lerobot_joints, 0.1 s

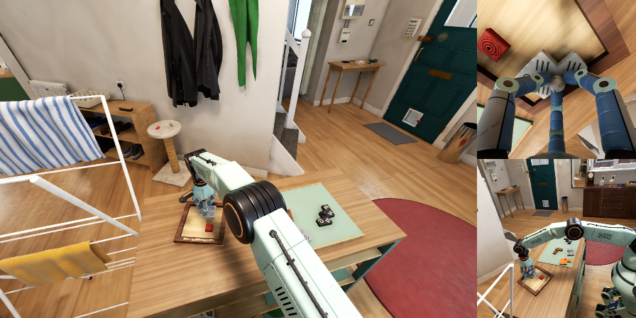R joints -30 62 44 -4 67 18, 577 340 859, -1 -1 -100, 97 23 -1, 21, tips 0 -18 146, 16 10 146, -16 10 146. Torso joints 270. Base. Camera 59 208 1532, 78 -2 -62, -2 -100 0
{"j1.pos": -29.6, "j2.pos": 62.3, "j3.pos": 43.8, "j4.pos": -4.4, "j5.pos": 67.5, "j6.pos": 18.0, "grip.pos": 15, "thumb_x.pos": 0.0, "thumb_y.pos": -17.6, "thumb_z.pos": 146.0, "index_x.pos": 16.3, "index_y.pos": 10.0, "index_z.pos": 146.2, "middle_x.pos": -15.8, "middle_y.pos": 9.6, "middle_z.pos": 146.0, "t1.pos": 270.4, "forward.pos": 0.0, "left.pos": 0.0, "turn_left.pos": 0.0}

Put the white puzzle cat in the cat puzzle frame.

{"j1.pos": -29.6, "j2.pos": 62.3, "j3.pos": 43.9, "j4.pos": -4.4, "j5.pos": 67.4, "j6.pos": 18.0, "grip.pos": 16, "thumb_x.pos": 0.0, "thumb_y.pos": -18.4, "thumb_z.pos": 146.1, "index_x.pos": 16.6, "index_y.pos": 10.6, "index_z.pos": 146.2, "middle_x.pos": -17.0, "middle_y.pos": 10.7, "middle_z.pos": 146.0, "t1.pos": 270.4, "forward.pos": 0.0, "left.pos": 0.0, "turn_left.pos": 0.0}
